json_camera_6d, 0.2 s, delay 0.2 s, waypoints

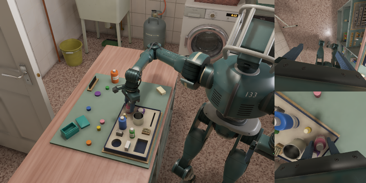R -43 84 1312, -10 77 63, -52 -58 63, 44. L 433 256 820, 1 73 68, -81 -40 44, 110. Base. Camera 1024, -1 -73 -68
{"right": {"position": [-0.043, 0.084, 1.312], "rotation": [-0.851, 0.259, -0.457, -0.516, -0.580, 0.631], "gripper": 0.044}, "left": {"position": [0.433, 0.256, 0.820], "rotation": [-0.590, 0.550, -0.591, -0.808, -0.397, 0.436], "gripper": 0.110}, "base": [0.000, 0.000, 0.000]}

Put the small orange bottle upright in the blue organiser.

{"right": {"position": [-0.047, 0.038, 1.285], "rotation": [-0.855, 0.257, -0.451, -0.510, -0.581, 0.634], "gripper": 0.044}, "left": {"position": [0.433, 0.256, 0.820], "rotation": [-0.590, 0.550, -0.591, -0.808, -0.397, 0.436], "gripper": 0.110}, "base": [0.000, 0.000, 0.000]}
